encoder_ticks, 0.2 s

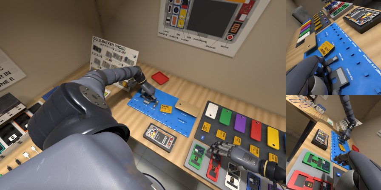R joints 26 25 -35 85 84 -76 -73, 460 -65 89, -4 26 -97, -13 96 26, 96, tips 15 -12 123, 21 106 124, 4 106 125, -13 107 122, -28 104 102. L joints 29 55 -45 51 113 -68 -97, 456 453 6, -8 -5 -100, -37 93 -2, 26, tips 17 -19 106, 16 -76 107, 6 -44 69, -10 -40 62, -21 -39 56. Torso joints 814. Base. Head 51 51. Camera 98 60 716, 39 49 -78, 78 -62 0
2345,2333,1648,3017,2999,1184,1217,96,15,-12,123,21,106,124,4,106,125,-13,107,122,-28,104,102,2380,2668,1537,2626,3330,1270,942,26,17,-19,106,16,-76,107,6,-44,69,-10,-40,62,-21,-39,56,814,0,0,2048,2633,2629

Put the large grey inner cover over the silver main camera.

2345,2333,1648,3018,2999,1184,1217,96,15,-12,123,21,106,124,4,106,125,-13,107,122,-28,104,102,2375,2682,1541,2651,3331,1272,958,22,16,-21,106,16,-74,106,6,-44,67,-10,-41,60,-21,-40,54,814,0,0,2048,2632,2629
